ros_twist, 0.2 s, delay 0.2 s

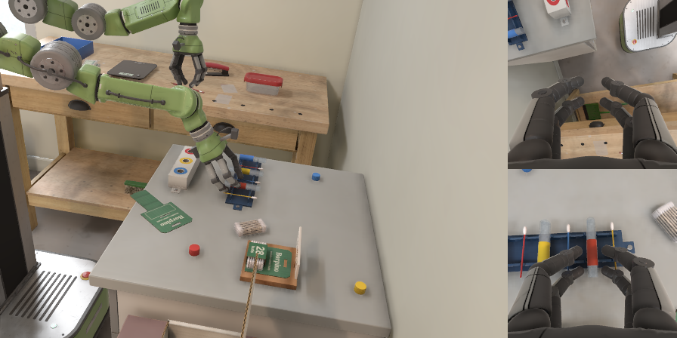R 711 -88 35, 57 -1 -82, -2 -100 0, 28, tips 18 -22 147, 18 22 147, -18 22 147, -18 -22 147. L 496 245 176, 8 -14 -99, -97 22 -11, 25, tips 18 21 147, 18 -20 147, -18 -20 147, -18 20 147. Base. Camera 831 -1124 679, -5 87 -50, 99 13 11

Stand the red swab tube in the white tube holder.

right_twist: {linear: {x: 0.000, y: 0.000, z: 0.000}, angular: {x: 0.00, y: 0.00, z: 0.00}}
right_gripper: {position: 0.010}
right_thumb: {thumb_x: 0.000, thumb_y: 0.021, thumb_z: 0.000}
right_index: {index_x: 0.000, index_y: -0.022, index_z: 0.000}
right_middle: {middle_x: 0.000, middle_y: -0.022, middle_z: 0.000}
right_ring: {ring_x: 0.000, ring_y: 0.024, ring_z: 0.000}
left_twist: {linear: {x: 0.000, y: 0.000, z: 0.000}, angular: {x: 0.00, y: 0.00, z: 0.00}}
left_gripper: {position: 0.026}
left_thumb: {thumb_x: 0.000, thumb_y: 0.000, thumb_z: 0.000}
left_index: {index_x: 0.000, index_y: 0.000, index_z: 0.000}
left_middle: {middle_x: 0.000, middle_y: 0.000, middle_z: 0.000}
left_ring: {ring_x: 0.000, ring_y: 0.000, ring_z: 0.000}
cmd_vel: {linear: {x: 0.000, y: 0.000}, angular: {z: 0.00}}
